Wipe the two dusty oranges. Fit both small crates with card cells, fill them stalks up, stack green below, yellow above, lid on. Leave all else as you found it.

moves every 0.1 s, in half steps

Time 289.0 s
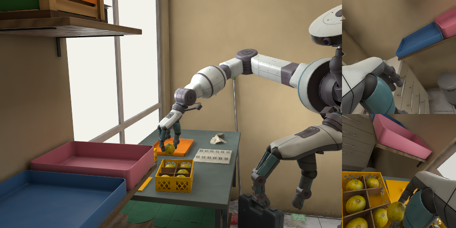C511 R493605607497600498421497439028t521525653i522591655m509555579e600512686 L555573403480598496596520519060t521482654i534403655m509402655e695542364

R496504404e442476456
R497512420
R500524448
R499530474498500500500
R500526494
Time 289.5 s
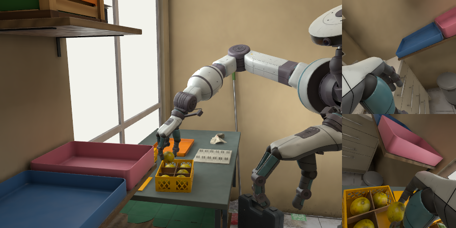C511 R492609586498600498421497439028t521525653i522591655m509555579e588509677 L555573403480598496596520519060t521482654i534403655m509402655e695543364

hold
R500500502
hold
Rt502513498i502488498m500501499
R500512500t502511498i501489498
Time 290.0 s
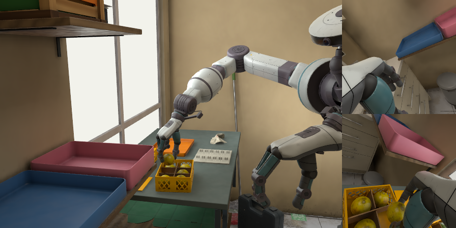C511 R492610586498600497421497439028t521525653i522591655m509555579e587509677 L555573403480598496596520519060t521482654i534403655m509402655e695543364

R502526502502500500500t502510498i501490498
R502536502t501509499i501491499
R500534502i501492499
R500530500t501508499
R500524500i501492499
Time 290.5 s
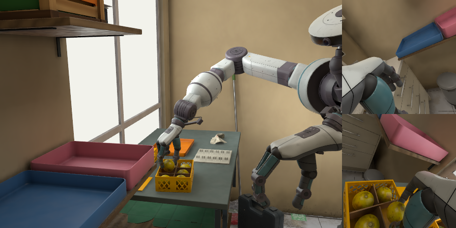C511 R492618587498600498421497439029t522524653i522592655m509556578e585512676 L555573403480598496596520519060t521482654i534403655m509402655e695543364

R500516498
R498506498t500508499
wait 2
Ri501493499
hold
R500502500t500507499i501494499
Rt500503500i500497500
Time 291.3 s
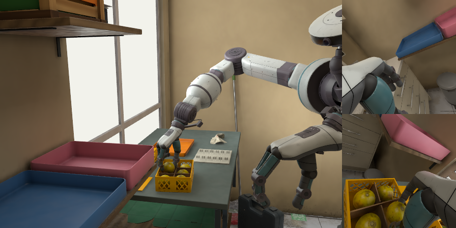C511 R492620587498600498421497439029t522524653i522592655m509556578e584512675 L555573403480598496596520519060t521482654i534403655m509402655e695543364

R500500500t500499500i499500500
Ri500501500
Rt500499500
Rt500499500i500501500
hold
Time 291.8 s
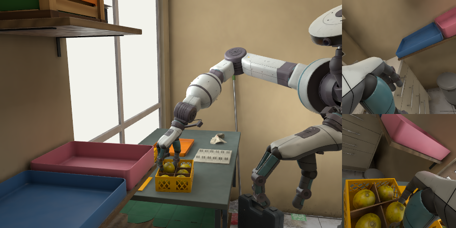C511 R492620586498600498421497439032t522523653i522594655m509556578e584512675 L555573403480598496596520519060t521482654i534403655m509402655e695543364

Rt500498500
R500498500
R500482500
R500462498m500499503
R499452486506500492500m500499508
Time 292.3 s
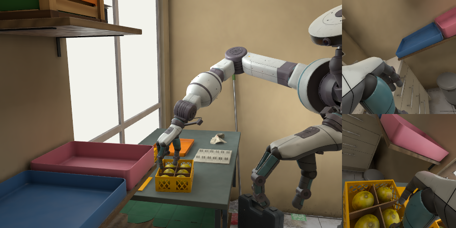C511 R492616587497600498421497439034t522521653i521594655m509556579e585511676 L555573403480598496596520519060t521482654i534403655m509402655e695543364

R501458472515500481500t500501500m500498509
R502472452521500475500m500499509e448456438
R504492442521500473500m500500507
R506512446517500477500t499500500
R504524458513500484500
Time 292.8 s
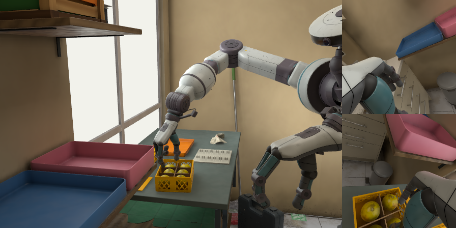C511 R494611576516598513423521440032t522522653i521594655m509554592e573502661 L555573403480598496596520519060t521482654i534403655m509402655e695542364

R505532476506500492500
R502532490
R500522498500500500500
R500510498m500500501
hold
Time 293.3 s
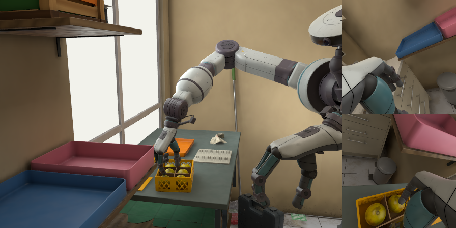C511 R494617573520597516423525441032t521522653i522594655m509554592e569503656 L555573403480598496596520519060t521482654i534403655m509402655e695543364

hold
hold
hold
hold
R500504502
hold
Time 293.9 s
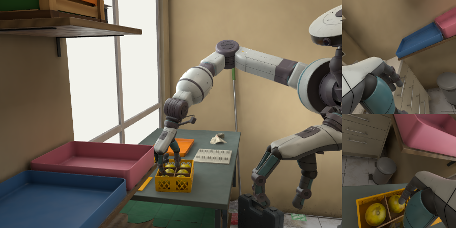C511 R494617573520597515423525441032t521522653i522594655m509554593e569503656 L555573403480598496596520519060t521482654i534403655m509402655e695543364

R502504500
R502506500
hold
Ri500501500
hold
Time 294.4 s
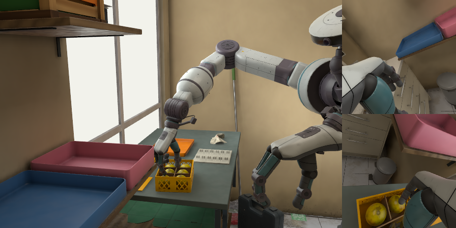C511 R495618573519597515423525441032t521522653i522593655m509554593e569503656 L555573403480598496596520519060t521482654i534403655m509402655e695543364

hold
Ri499502500
R502504504502500498500
R504504506502500496500i499503500
R506504510
R508504512
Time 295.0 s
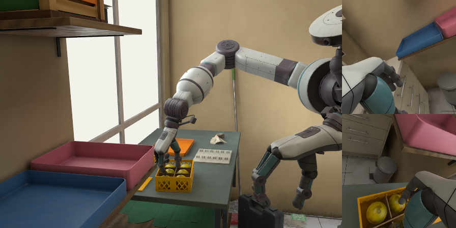C511 R495618574521597516424526441032t521522653i522593654m509554593e569503657 L555573403480598496596520519060t521482654i534403655m509402655e695543364

R508502512
R508502512i499503500
R506502512
R506502512
R506500508
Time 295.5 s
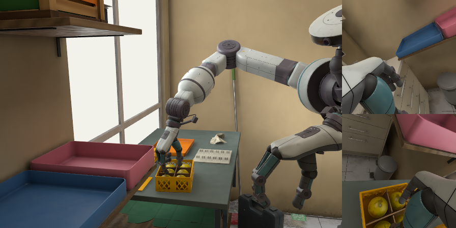C511 R497618577521596516424526441033t521522653i521595654m509554593e571503659 L555573403480598496596520519060t521482654i534403655m509402655e695543364

hold
R500500502
Ri500499500
hold
hold
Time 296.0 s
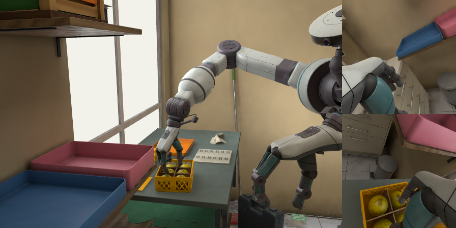C511 R497618577521596516424526441033t521521653i521595654m509554593e572503660 L555573403480598496596520519060t521482654i534403655m509402655e695543364

R500474500i500499500
R500450500500502500500
R500450502498514506500
R504472504498528510500
R504486508498536512500
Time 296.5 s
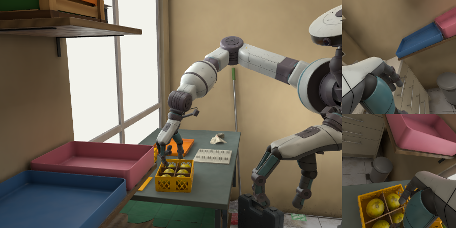C511 R498610578519597513417523449032t521521653i521594654m509554593e575498661 L555573403480598496596520519060t521482654i534403655m509402655e695543364

R504488508498536512500
R504492512498536512500
R505492514498536512500
R505492516498538512500e515506519
R507492514497538514500e515510521
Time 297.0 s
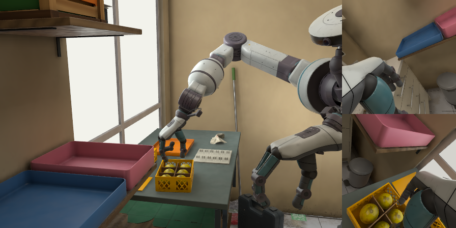C511 R498607581512599505403513478032t521521653i521594654m509554593e580494664 L555573403480598496596520519060t521482654i534403655m509402655e695543364

R507496516498536512500
R507498516498534512500
R506500512498532510500
R506502508500528510500
R502508508500520506500
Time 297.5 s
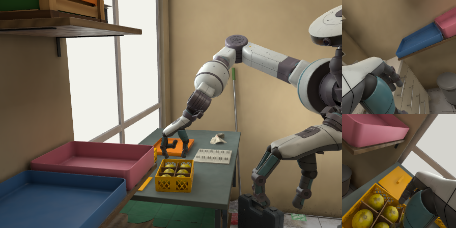C511 R500606584502600500400502507032t521521653i521594654m509554593e582497667 L555573403480598496596520519060t521482654i534403655m509402655e695543364

R502514506500512504500
R502512506
hold
hold
hold
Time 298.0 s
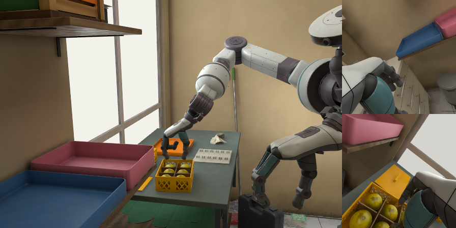C511 R500608585500600500401500512032t521521653i521594654m509554593e581498667 L555573403480598496596520519060t521482654i534403655m509402655e695543364

hold
Rt500492501i500511500m499502506
Rt498471499i502528496m498516527
Rt499451490i505547487m497557546
Rt498448480i504550479m498588535
Rt499465481i504533484m499588509
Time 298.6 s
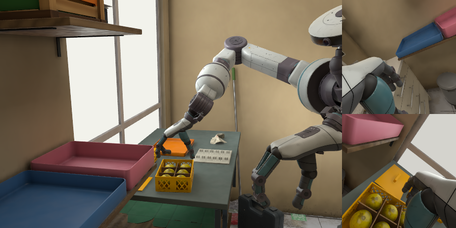C511 R500608585501600500401501512119t520475647i525640643m506605641e581498667 L555573403480598496596520519060t521482654i534403655m509402655e695543364

Rt501482485i505519487
Rt502493493i504508494
Rt502496495m500506496
R500504500t501504503i501499502m500499502
R500524498t500508508i500494506m500495506
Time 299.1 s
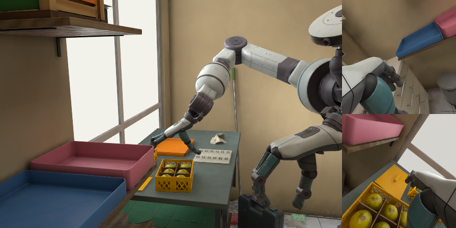C511 R500609585500600500401500512119t521457631i530659631m506659632e581498667 L555573403480598496596520519060t521482654i534403655m509402655e695543364

R500546498500500502500t500512510i500491509m500491509
R500562498t500505505i500494505m500495505
R500564500t500503502i500494505m500494505
R500554500i500495503m500496503
R502540500m500496503
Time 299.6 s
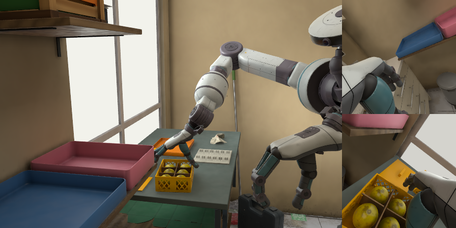C511 R500622585500600500401500512119t521467640i530649641m506649642e576506666 L555573403480598496596520519060t521482654i534403655m509402655e695543364

R502522498t500501500
Rt500499499m500499500
Rt500505503i500495503m500497501
Rt500506504i500494503m500497501
Rt501507504i500494503m500496502
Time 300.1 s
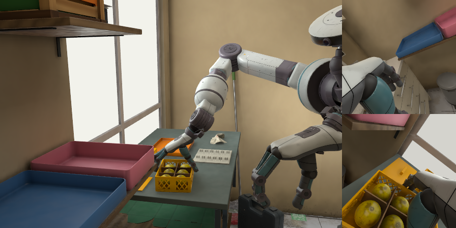C511 R500625584500600500401500512119t521471643i530643644m506646644e575507665 L555573403480598496596520519060t521482654i534403655m509402655e695543364

Rt500496498i500502500m500499502
Ri500505498m500498503
Rm500497503
Rm500495503
Rm500495503
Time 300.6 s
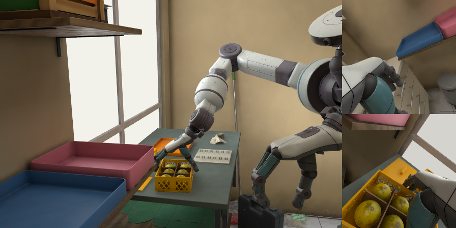C511 R500625584500600500401500512119t521467641i530647642m506641648e575507665 L555573403480598496596520519060t521482654i534403655m509402655e695543364

Rm500498501
Rt500508504i500494503m500498500
Rt501518508i500488505m500495501
Rt501524509i500484506m500492501
Rm500491501
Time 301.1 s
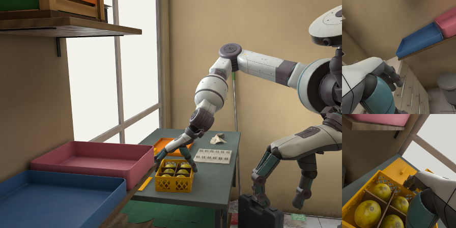C511 R500625584500600500401500512119t521474644i530640645m506640648e575507665 L555573403480598496596520519060t521482654i534403655m509402655e695543364

Rt500521506i500486505m500488503
Rm500487503
hold
R500500500
R500496500
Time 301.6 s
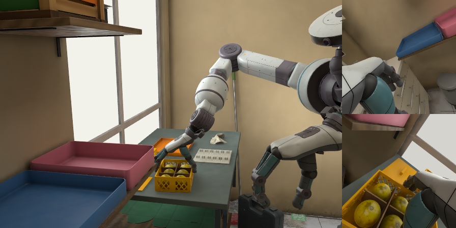C511 R500625585499600500401499512119t522477646i530640646m506639649e575508665 L555573403480598496596520519060t521482654i534403655m509402655e695543364

R498480500
R498460500
R498436500t498518505i499486505
R500420500
R496416504500502500500
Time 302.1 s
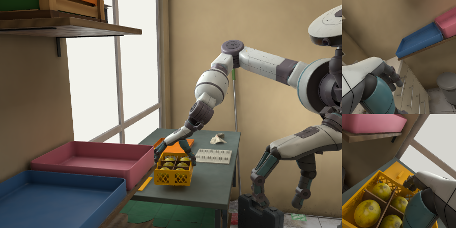C511 R500617585500600500401500512119t522477646i530640646m506639649e579501667 L555573403480598496596520519060t521482654i534403655m509402655e695543364

R490420512
R477436527500504498500t497518505m501487503
R464452543500504498500
R456470552502504500500
R452482558502504500500
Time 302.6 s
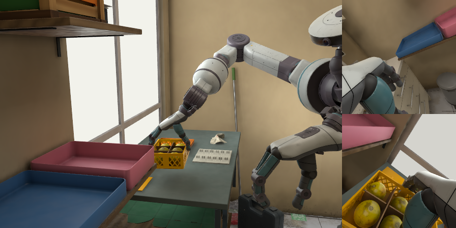C511 R493601593500600500401500515119t521477646i530639646m506639650e585495669 L555573403480598496596520519060t521482654i534403655m509402655e695543364

R452490558500504500500e508514512
R452492558500504500500e508512512
R452492558500504502500
R452490558500504502500t498517504i500486504
R452490558502504500500
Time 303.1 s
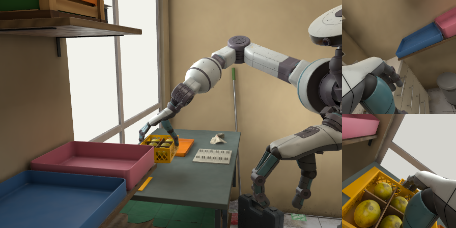C511 R480600608501600500402501518119t521477646i530639646m506639650e586497672 L555573403480598496596520519060t521482654i534403655m509402655e695543364

R452490558502504500500
R452490558
R452490558500504502500
R454492558500504502500
R454492558500504502500
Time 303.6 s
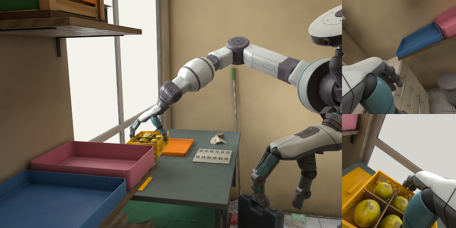C511 R468599623501600500402501522119t521477646i530640646m506639650e585499671 L555573403480598496596520519060t521482654i534403655m509402655e695543364

R452490558502504500500
R452488558502504500500
R452490556502504502500
R454494556500504502500
R458500550500504502500t497515504i499485505m500486502
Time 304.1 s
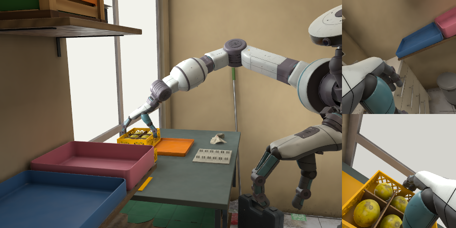C511 R455598638501600500403501525119t521477646i530640646m506639650e581502669 L555573403480598496596520519060t521482654i534403655m509402655e695543364

R466508543
R481518525
R492520510
R500512500
R502500498
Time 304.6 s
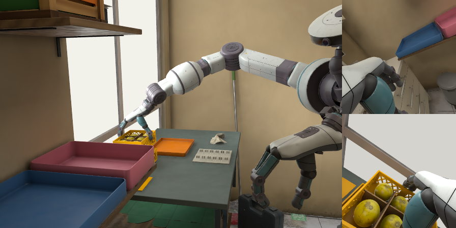C511 R450603644501600500403501526119t521477646i530639646m506639650e578506668 L555573403480598496596520519060t521482654i534403655m509402655e695543364

hold
R502494500
hold
hold
R503500484
R503504468500500502500t498514504
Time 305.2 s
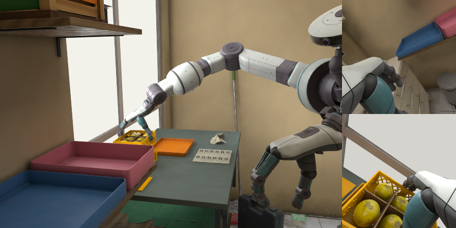C511 R450603644501600500403500526119t521477646i530639646m506639650e578506668 L555573403480598496596520519060t521482654i534403655m509402655e695543364

R503506462
R501504470
R503506482
R502506492500500502500
R502506498
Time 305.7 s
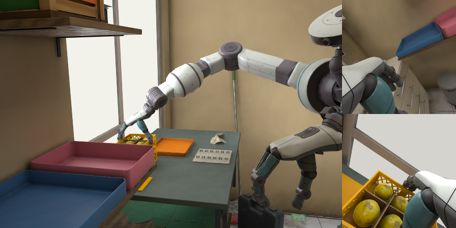C511 R451607637499600500403499526119t521476646i530639647m506639650e576506666 L555573403480598496596520519060t521482654i534403655m509402655e695543364

R502504500
R504502496
R504502494
R504498492
R506496492
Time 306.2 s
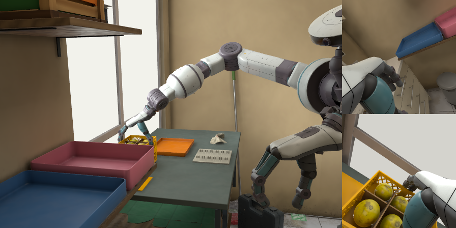C511 R451608637499600500403499526119t521476646i530639647m506638650e576506666 L555573403480598496596520519060t521482654i534403655m509402655e695543364

R504498492
R502498496t499514504m500486503
R500500500500500498500
R498502504
R496504506
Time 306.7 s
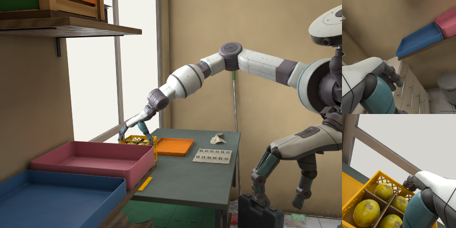C511 R451608636498600500403498526119t521476646i530639647m506638650e576506666 L555573403480598496596520519060t521482654i534403655m509402655e695543364

hold
hold
R500506500
hold
hold
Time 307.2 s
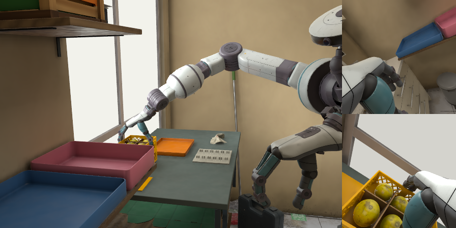C511 R451608637498600501403498526119t521476646i530639647m506638650e576506666 L555573403480598496596520519060t521482654i534403655m509402655e695543364

R498496500500500500500
hold
hold
R500498500
R500494500t498513503i499485504
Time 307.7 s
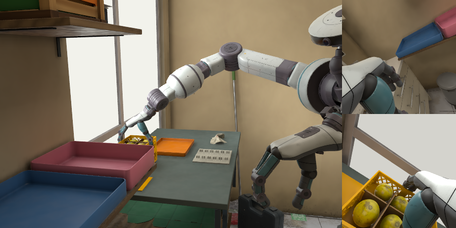C511 R451608637498600501403498526119t521476646i530639647m506638650e576506666 L555573403480598496596520519060t521482654i534403655m509402655e695543364

hold
hold
hold
hold
R500500498t501507503i500492503m500492502
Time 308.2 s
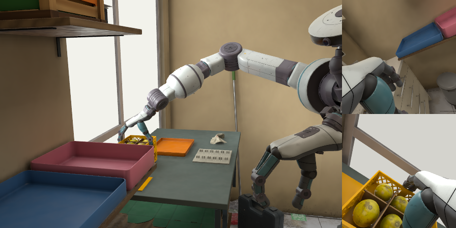C511 R451608637498600500403498526119t521476646i530639647m506638650e576506666 L555573403480598496596520519060t521482654i534403655m509402655e695543364

Rt500501500i500499500m500499500
Rt500500499i500501500m500501500
Rt500500499i500501499m500501499
Rt499500499
Rt499499500i500500499m500501499
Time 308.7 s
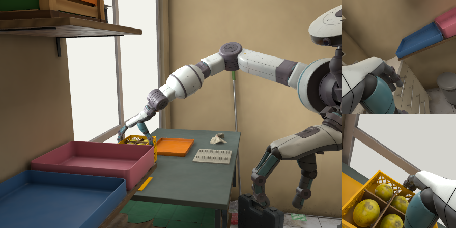C511 R451608636498600501403498526119t522475644i530641645m506640649e576506666 L555573403480598496596520519060t521482654i534403655m509402655e695543364

Rt497496498i500504496m500504496
Rt498490495i500511491m500508492
Rt497488490i500515489m500512490
Rt501493494i500510493
Rt502499498i500503498
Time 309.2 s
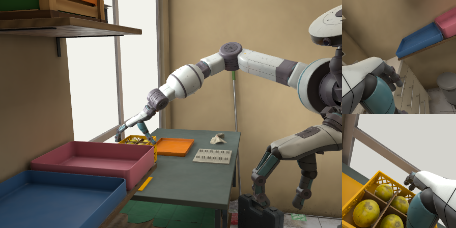C511 R451608636498600501403498526119t519462637i530653635m506650640e576506665 L555573403480598496596520519060t521482654i534403655m509402655e695543364

Rt503501501i500499502
R500502500i500498503
R502508500
R502512500500500498500
hold
